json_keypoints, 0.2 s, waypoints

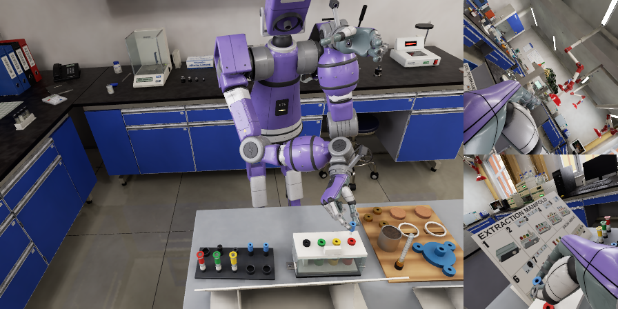R 591 8 1028, 79 21 -57, 26 -97 0, 3, tips 15 35 125, 16 60 125, 7 45 63, -10 42 56. L 456 4 1468, 68 -73 7, -73 -68 -4, 96, tips 15 12 123, 21 -106 124, 4 -106 125, -13 -107 122. Base. Camera 1079 -380 1670, -81 13 -58, 20 98 -7
{"right": {"points": [495.7, -17.3, 1097.0, 587.5, 19.5, 1028.1, 593.5, -2.6, 1028.0], "thumb": [15.0, 34.5, 124.6], "index": [15.6, 59.9, 125.3], "middle": [6.5, 44.8, 62.7], "ring": [-9.9, 42.4, 56.0]}, "left": {"points": [374.8, 92.1, 1458.8, 413.4, -35.3, 1465.5, 498.4, 43.5, 1469.9], "thumb": [15.1, 12.0, 123.1], "index": [21.1, -105.7, 124.2], "middle": [4.0, -106.2, 125.3], "ring": [-12.5, -106.9, 121.5]}, "base": [0.0, 0.0, 0.000]}

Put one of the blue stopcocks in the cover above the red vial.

{"right": {"points": [498.5, -11.3, 1081.1, 590.3, 25.1, 1012.2, 595.8, 5.1, 1012.1], "thumb": [16.1, 47.3, 120.7], "index": [17.9, 48.3, 121.6], "middle": [6.4, 44.3, 63.3]}, "left": {"points": [374.5, 91.9, 1459.3, 413.4, -35.4, 1465.8, 498.2, 43.5, 1470.3]}, "base": [-0.1, -0.1, 0.000]}
